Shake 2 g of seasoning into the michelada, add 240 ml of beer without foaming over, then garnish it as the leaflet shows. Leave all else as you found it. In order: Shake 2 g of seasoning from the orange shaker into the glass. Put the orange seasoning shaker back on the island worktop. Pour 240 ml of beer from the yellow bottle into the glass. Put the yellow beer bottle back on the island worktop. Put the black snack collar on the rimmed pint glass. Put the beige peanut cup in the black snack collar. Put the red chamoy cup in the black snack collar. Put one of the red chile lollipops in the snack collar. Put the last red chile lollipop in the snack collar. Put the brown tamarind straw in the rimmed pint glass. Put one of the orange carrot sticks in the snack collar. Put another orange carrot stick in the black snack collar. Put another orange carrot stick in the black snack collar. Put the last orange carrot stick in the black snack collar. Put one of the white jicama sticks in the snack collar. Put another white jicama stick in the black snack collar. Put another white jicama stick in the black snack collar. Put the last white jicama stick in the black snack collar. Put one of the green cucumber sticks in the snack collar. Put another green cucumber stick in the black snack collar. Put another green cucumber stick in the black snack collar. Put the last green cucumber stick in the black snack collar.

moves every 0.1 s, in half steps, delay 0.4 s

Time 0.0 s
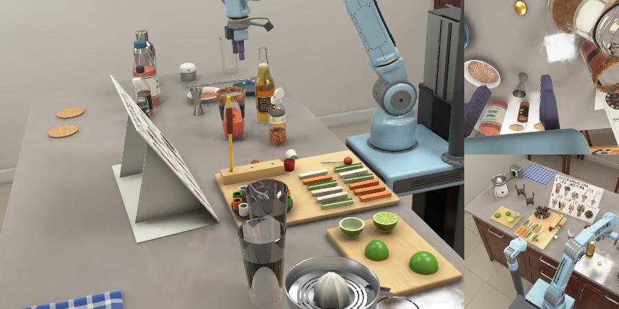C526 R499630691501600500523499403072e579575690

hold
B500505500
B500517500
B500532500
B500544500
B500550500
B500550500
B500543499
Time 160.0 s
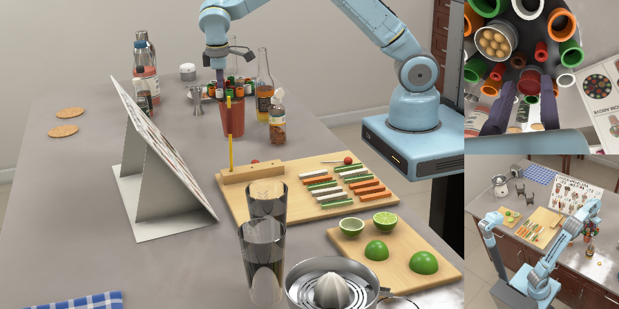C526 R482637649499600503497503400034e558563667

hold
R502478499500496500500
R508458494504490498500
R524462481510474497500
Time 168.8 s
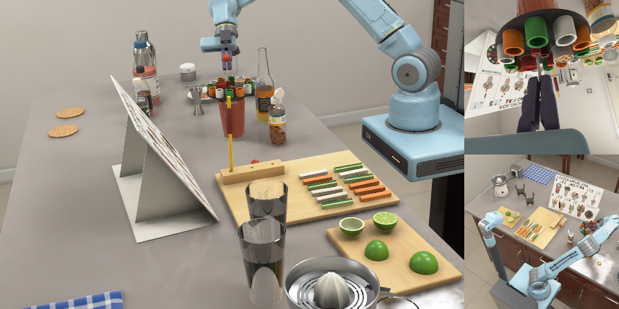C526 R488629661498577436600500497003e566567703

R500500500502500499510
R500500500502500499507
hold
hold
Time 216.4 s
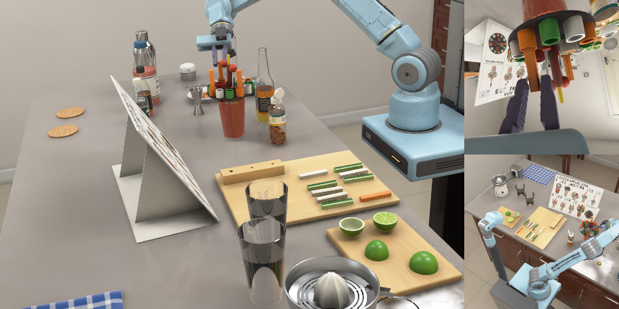C526 R485625666499565424600498497017e563571706

R527436439516510487500
R531456434516512487500
R535480428516512487500
R538498426519512488500
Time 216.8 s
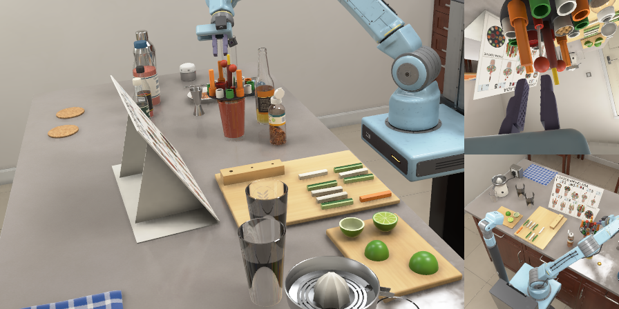C526 R487613661498569428600495493017e568563700

R543518422520514487500
R549530416523516484500
R553536414525518483500
R551538415525518483500
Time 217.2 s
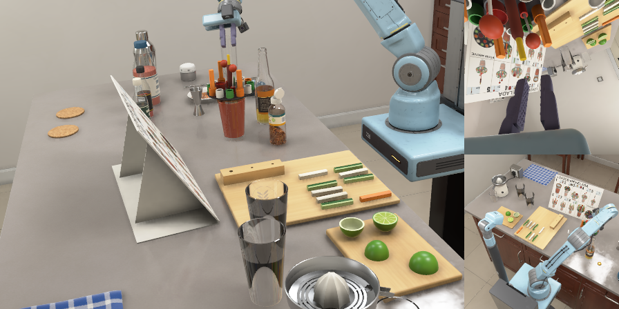C526 R495608646499578438598487483017e574554687

R554538418523518484500
R554538418523520484500
R554540418524520481500
R554540416524518481500
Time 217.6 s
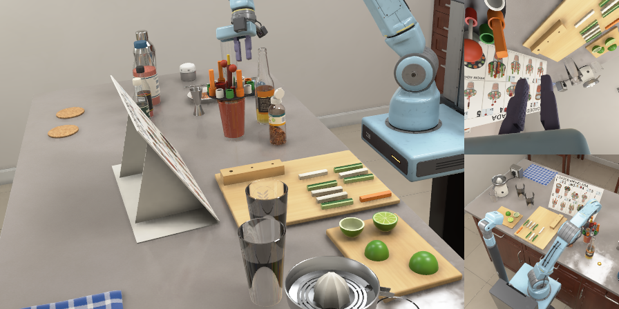C526 R506615628503588453592479467017e579549673

R555540415522518482500
R556538417522518482500
R556538417524520481500
R556540417524520481500
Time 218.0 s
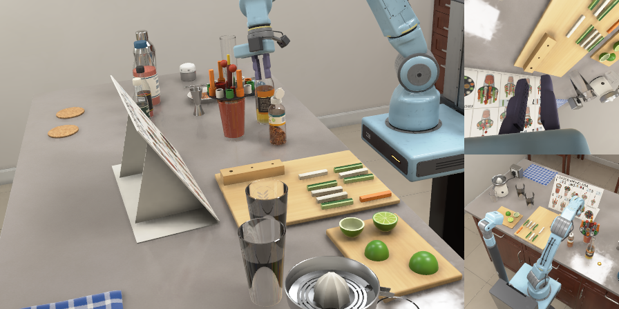C526 R517624611510594468583475451017e580548661

R558538416522518482500e474526441
R556538417521518480500
R556538417521518480500
R555538415522518482500
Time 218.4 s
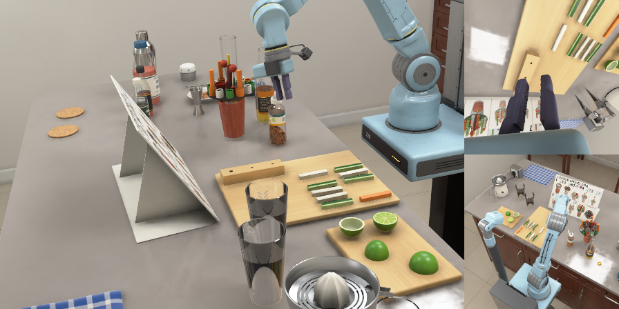C526 R529632592519597483571474435017e577550649

R557538414522520482500
R556538417522520482500
R556538417521518480500
R558538416521518480500
